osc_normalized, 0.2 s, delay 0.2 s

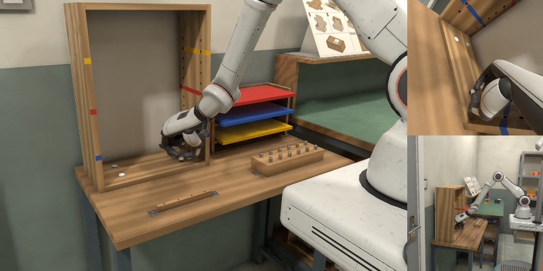R 723 90 27, 27 -23 -94, 77 63 7, 0, tips 24 50 154, 26 81 157, 9 62 100, -14 58 89, -30 56 80. Base. Camera -181 561 480, 80 -49 -35, -52 -85 0

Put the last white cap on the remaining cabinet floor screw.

[0.001, -0.002, -0.008, 0.000, 0.000, 0.000, 1.00, 0.000, 0.000, 0.000, 0.000, 0.000, 0.000, 0.000, 0.000, 0.000, 0.000, 0.000, 0.000, 0.000, 0.000, 0.000, 0.000, 0.000, 0.000]
